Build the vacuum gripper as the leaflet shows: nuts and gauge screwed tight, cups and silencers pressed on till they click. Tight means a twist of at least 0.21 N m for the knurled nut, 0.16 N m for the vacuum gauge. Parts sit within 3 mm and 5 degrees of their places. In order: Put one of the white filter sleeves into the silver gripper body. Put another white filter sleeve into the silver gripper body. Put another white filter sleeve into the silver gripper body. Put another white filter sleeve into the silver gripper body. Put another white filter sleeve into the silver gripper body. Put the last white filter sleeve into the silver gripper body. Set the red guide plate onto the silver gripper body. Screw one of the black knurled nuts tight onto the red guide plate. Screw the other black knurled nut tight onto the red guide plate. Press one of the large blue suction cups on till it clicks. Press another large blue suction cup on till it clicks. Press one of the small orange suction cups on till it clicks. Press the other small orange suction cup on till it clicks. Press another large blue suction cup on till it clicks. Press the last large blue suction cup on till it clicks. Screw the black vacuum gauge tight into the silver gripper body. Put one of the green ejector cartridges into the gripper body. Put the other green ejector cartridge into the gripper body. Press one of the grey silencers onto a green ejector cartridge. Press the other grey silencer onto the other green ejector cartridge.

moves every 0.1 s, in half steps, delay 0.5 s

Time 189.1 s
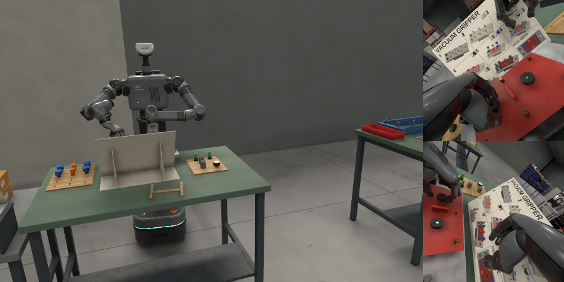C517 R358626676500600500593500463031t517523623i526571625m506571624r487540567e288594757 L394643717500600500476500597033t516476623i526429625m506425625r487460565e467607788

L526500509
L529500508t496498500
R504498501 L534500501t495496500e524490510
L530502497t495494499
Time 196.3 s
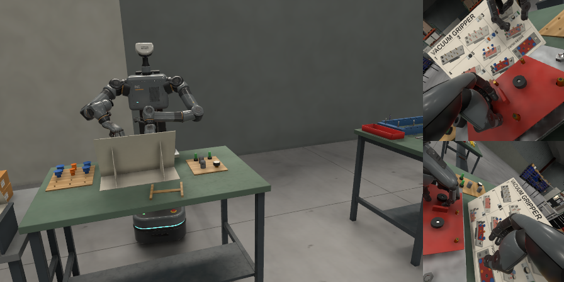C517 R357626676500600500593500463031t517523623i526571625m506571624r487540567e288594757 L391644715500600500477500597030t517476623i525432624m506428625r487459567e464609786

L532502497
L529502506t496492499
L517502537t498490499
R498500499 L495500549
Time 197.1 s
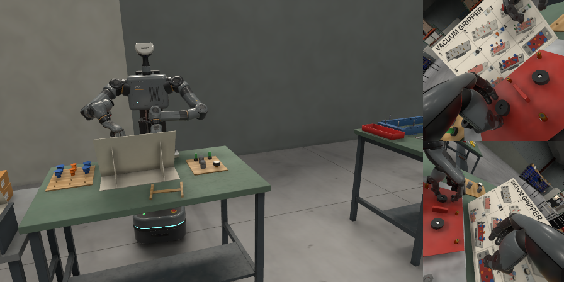C517 R358626676500600500593500463031t517523623i526571625m506571624r487540567e288594757 L402644716499600500477500597029t515476623i526430625m506430624r487459567e472607791

R496498501 L452500501i499508499e472500475
L469500494e482496480
L503500466i500499500m500509499
R502500501 L527498457m500508499
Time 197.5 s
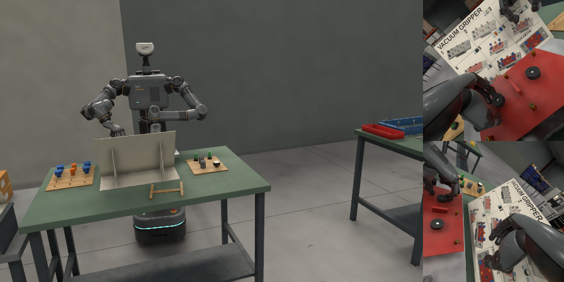C517 R358626676500600500593500463031t517523623i526571625m506571624r487540567e288594757 L398644718499600500476500597032t516475623i526424625m506430624r487459567e470608791

L530500481m500502500
L524500505i500499500m500499500
R500498500 L526500509
R502498501 L532502503t496496500
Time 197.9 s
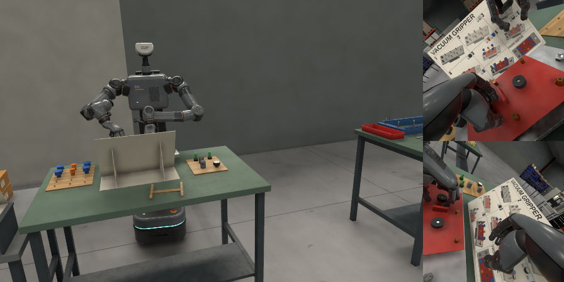C517 R357626676500600500593500463031t517523623i526571625m506571624r487540567e288594757 L392644714500600500477500597030t517476623i525432624m506429624r487459567e464608785

L534502496t495495499
L529502506t495492499
L517502539t497490499
L495500549
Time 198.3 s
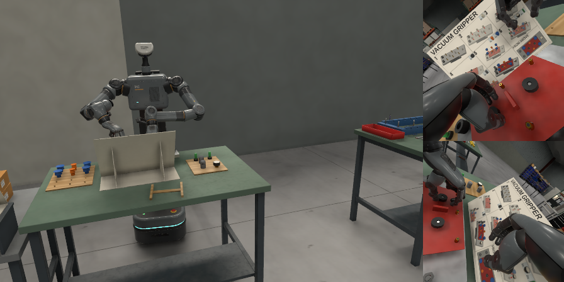C517 R357626676500600500593500462031t517523623i526571625m506571624r487540567e288594757 L396644713499600500478500597034t520480624i526430624m506431624r487459567e467607787

L479500523t502499500e495502497
R498498501 L466500497t502502500
R496500499 L453500489i499506499
L448500494i499508499
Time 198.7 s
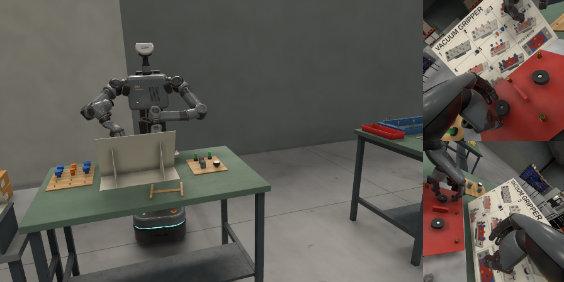C517 R358626676500600500593500463031t517523623i526571625m506571624r487540567e288594757 L402644716499600500477500597030t515476623i526430624m506430624r487459567e472607792

R494500502 L452500501i499508499
L471500494i500503500
L503500466i500499500m500508498
R502498501 L527498457m500507498
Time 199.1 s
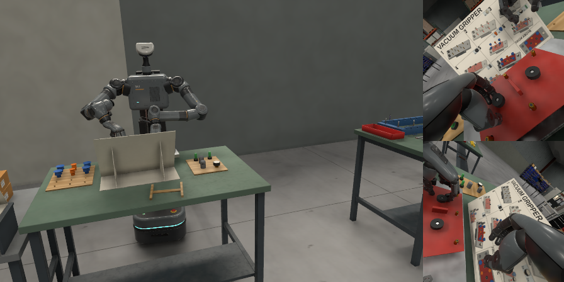C517 R358626676500600500593500463031t517523623i526571625m506571624r487540567e288594757 L398644718500600500476500597032t516475623i526424625m506430624r487459567e470607791

L530500481i500498500m500502499
R504500499 L524500505m500499500
L527500509m500498501e524494512
R504498501 L532502503t496497500e524490512
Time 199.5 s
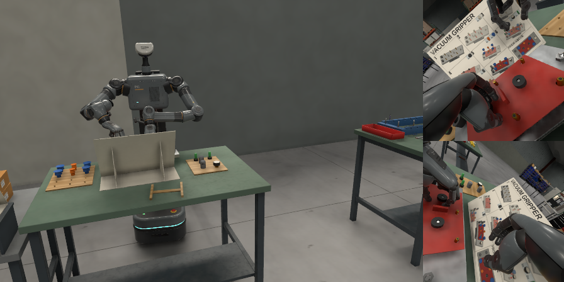C517 R357626676500600500593500463031t517523623i526571625m506571624r487540567e288594757 L391644715500600500477500597030t516476623i525432624m506428625r487459567e464609786

L534502496t496495499
L529502506t496492499
L517502537t497490499
R498502499 L497500549t499493499
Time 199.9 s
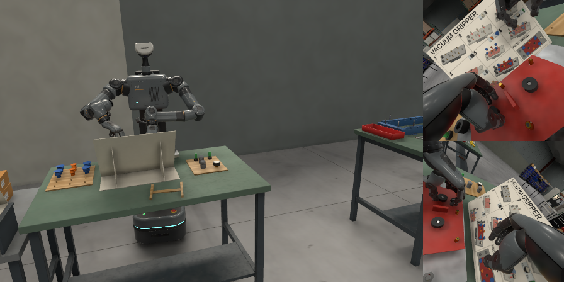C517 R357626676500600500593500462031t517523623i526571625m506571624r487540567e288594757 L396644712499600500478500597033t520480624i526430624m506431624r487459567e466608787

L480500525t501499500
L466500497t502502500
R496500501 L453500489
L448500494i499507499
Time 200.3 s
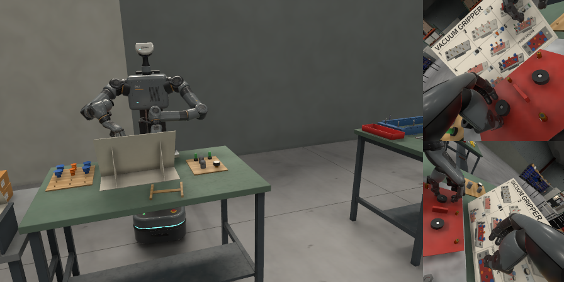C517 R358626676500600500593500463031t517523623i526571625m506571624r487540567e288594757 L402644714499600500477500597031t515478623i526430624m506430625r487459567e470606790

L452500501i499508499e472502477
L467498493m500504499
L499500467i500500501m500508498
L523500458i500498500m500508498
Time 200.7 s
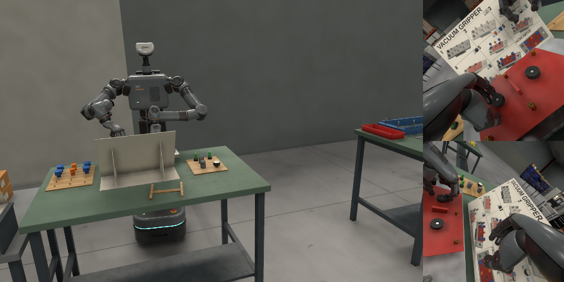C517 R358626676500600500593500463031t517523623i526571625m506571624r487540567e288594757 L397644717499600500476500597032t516475623i526425625m506430625r487459567e468608790

R504500499 L530500481i500498500m500502499
L526500505m500500501
L527502509m500498501
R502498501 L532500503t496497500
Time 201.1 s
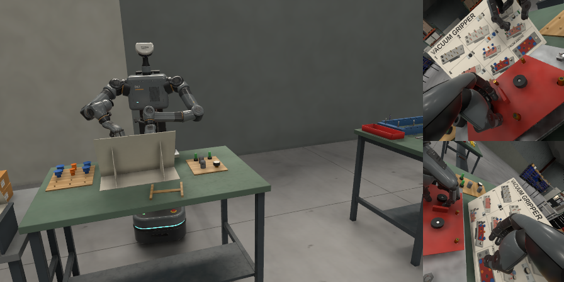C517 R357626676500600500593500463031t517523623i526571625m506571624r487540567e288594757 L391644715500600500477500597030t517476623i525432624m506427625r487459567e464608786

R504500499 L536500496t494496500
R506500498 L535502506
L530504539t492491499e529498527
L506502544t493490498
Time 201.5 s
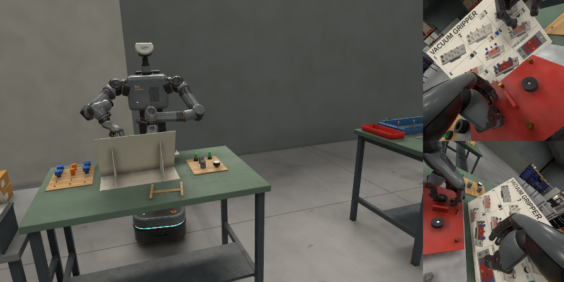C517 R357626676500600500593500462031t517523623i526571625m506571624r487540567e288594757 L396644712499600500478500597033t520479624i526430624m506431624r487459567e466607786

L477500507t499497499
R492500500 L462500476t500501500
L471500479t502503501
R494502500 L488500493
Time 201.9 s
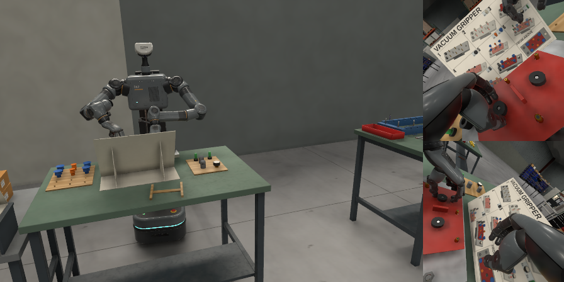C517 R357626676500600500593500462031t517523623i526571625m506571624r487540567e288594757 L401644714499600500477500597034t517480624i526430624m506430625r487459567e470607790

Lt502501500
L502500501
hold
R501500498 L500500500
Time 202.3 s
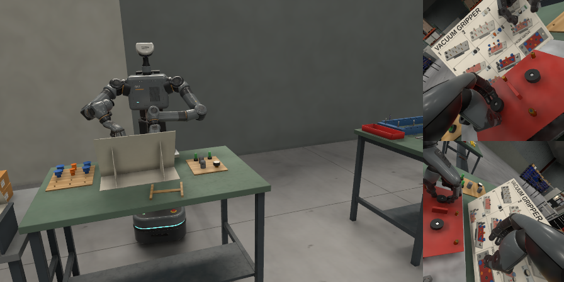C517 R357626676500600500593500463031t517523623i526571625m506571624r487540567e288594757 L397645715500600500477500597030t515475623i526430624m506430625r487459567e468608789

L499500498
hold
R501500502 L500500500
hold
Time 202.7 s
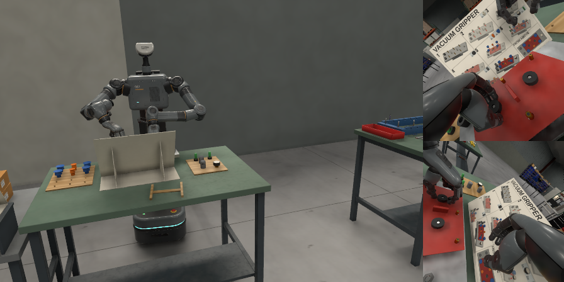C517 R357626676500600500593500463031t517523623i526571625m506571624r487540567e288594757 L397645715499600500477500597030t517476624i526430624m506430625r487459567e468608788

hold
Lt500498500i500501500m500503500
Lt500495500i500504500m500506500
Lt500499500
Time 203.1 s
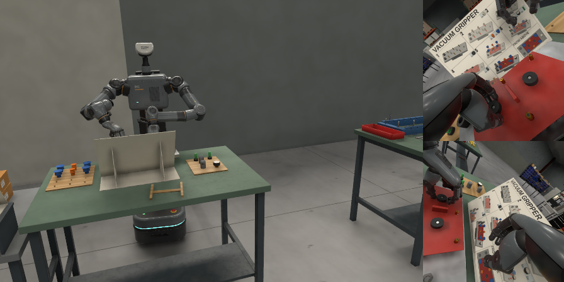C517 R357626676500600500593500463031t517523623i526571625m506571624r487540567e288594757 L397645715499600500477500597031t517477624i526430624m506430625r487459567e468608788

Li500504500m500506500
Lt500501500i500504500m500504500
Li500504501m500501500
L500500500500502500500t500499500i500502500m500502499
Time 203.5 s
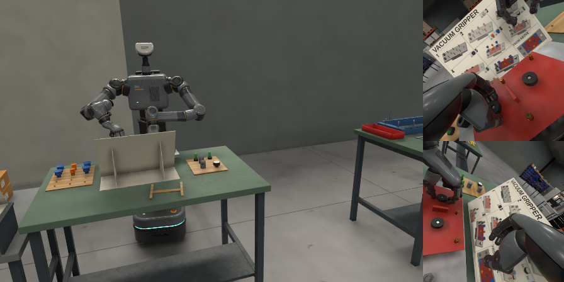C517 R357626676500600500593500463031t517523623i526571625m506571624r487540567e288594757 L397645715499600500477500597030t517477624i526430624m506431625r487459567e468608788

L501500502500516500500t501489498i500503499m500505498r500500499
L501500502500530500500t502478494i499507497m500510496r500500497
L500500500500538500500t503471491i499512496m500514494
L500500500500540500500r500500497e533474507
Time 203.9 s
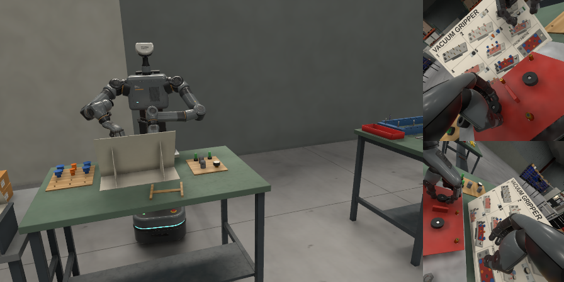C517 R357626676500600500593500463031t517523623i526571625m506571624r487540567e288594757 L397645715499600500477500597025t517477624i525435625m506436625r487459567e468608788

L500500500500540500500t501473491i499514495m500513494r500500497
L498500499500540500500t499474491i499515495r500500497
L498500499500540500500m500512495r500500497
L498498501500540500500
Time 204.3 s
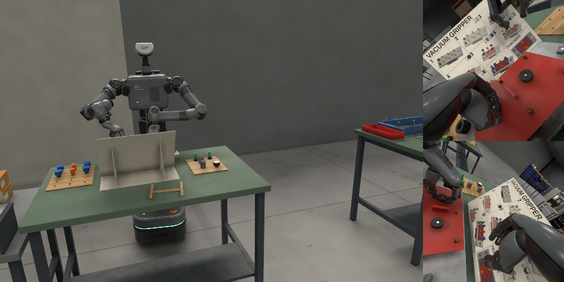C517 R357626676500600500593500463031t517523623i526571625m506571624r487540567e288594757 L397645715500600500496500600021t518474623i525436625m506438624r487459564e472605790

L498498501501540502500t494474491r500500497
L496498501501540502500t493475491m500510495
L496498501498532501500
L496498501498522501500t492476491i499514495m500508496r500499498
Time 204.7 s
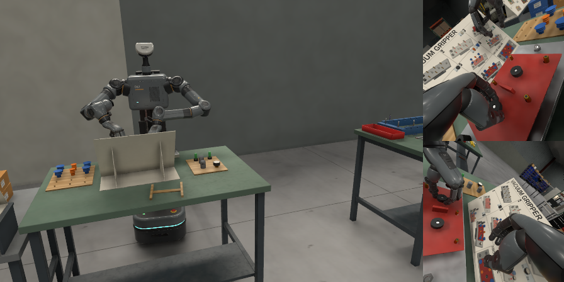C517 R358626676500600500593500463031t517523623i526571625m506571624r487540567e288594757 L397645715500600500522500598019t522473623i525436624m506440624r487459561e476601791

L498498501500500500500t491477492i499513496m500507497
hold
Lt491477493r500498499
Lt491477492
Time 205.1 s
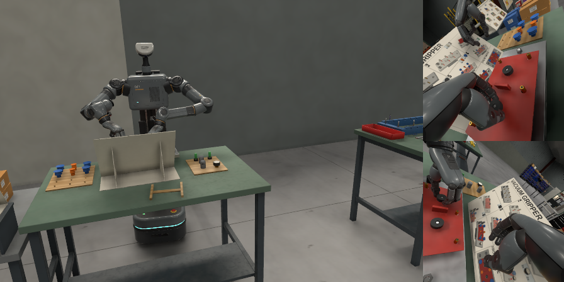C517 R358626676500600500593500463031t517523623i526571625m506571624r487540567e288594757 L397645715500600501548500588019t523473623i525435625m506441624r487459558e481596791

hold
Rt500499500i500501500m500501500 Lt495478493
R487506504500502500500t500494500i501507500m500507500 Lt496489497i500506498m500504498
R465516510500504500500t500488500i501512500m500512500 Lt501500500i500499500m500501500
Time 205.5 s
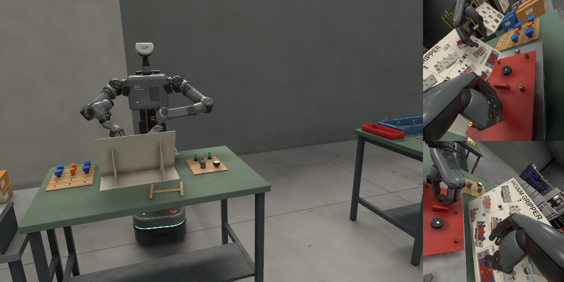C517 R357626676500600500593500463031t517523623i526571625m506571624r487540567e288594757 L397645715500600500549500587019t521473623i525435625m506440624r487458557e481595791

R442526517500508500500t500487500i501513500m500513500 L498496501t500501500m500499500
R427536521500510500500 L498496501t500501500i500499500m500498500
R418540526500510500500 L498496501t499502500i500498500m500497500
R414540527500510500500 L498494501t499503500i500497500m500496500
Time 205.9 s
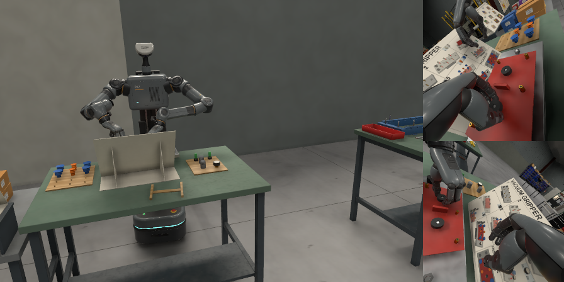C517 R356626676500600500593500462034t516522623i526572625m506572624r487540567e287594758 L397645715499600500549500587020t519473624i525435625m506440624r486457556e481595791

R414540525500512500500 L501482502t498507500i501492500m500487500r500502504
R414542525500512500500 L506468500t497506500i501494500m500487500r500503506
R415542524500510500500 L527458494t497503500m500492500r500502507
R415542524502510501500 L557458488500498500500t498499500r500501506
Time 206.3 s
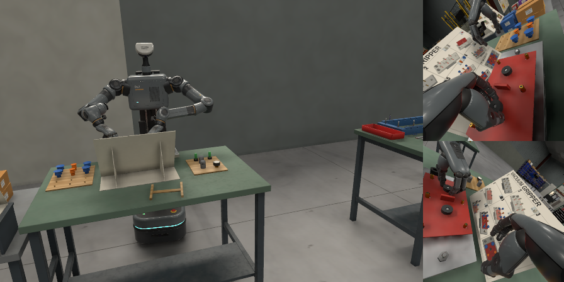C517 R342634680500600500590500456059t516509623i527585625m506585624r487540567e277597767 L397644715500600500549500587025t521476624i525433625m506438625r486457556e481595791

R424536524502510501500 L579464484r500500505
R431532522501510502500 L593470482500498500500
R440530517500508500500 L598474480
R448528515500506500500 L598476478499498498500
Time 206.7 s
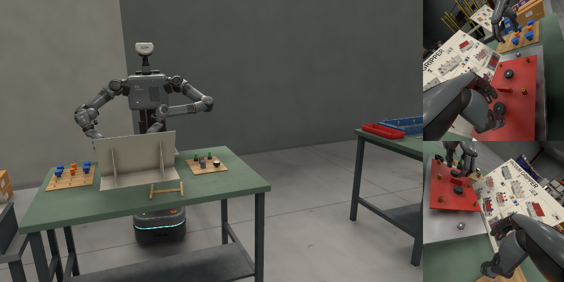C517 R325641685500600499586499449060t516509623i527585625m506585624r487540567e270599776 L398639715500600500549500587040t518482624i526426625m506426625r487459560e482593791

R462526511500506500500 L596476479
R475526507 L596476479500498500500e522454527
R488518503 L590478480e517460522
L582480481500498500500e513466517
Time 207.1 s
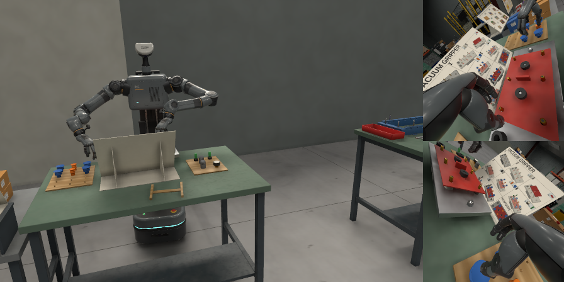C517 R309649690500600500582500443060t516509623i527585625m506585624r487540567e263599786 L416632711500600500548500588039t517480624i526426625m506426625r487459566e490585796

L570484484e508478512
L559488487e505486509
R500500500 L545496491500498500500e504488507
L533506492
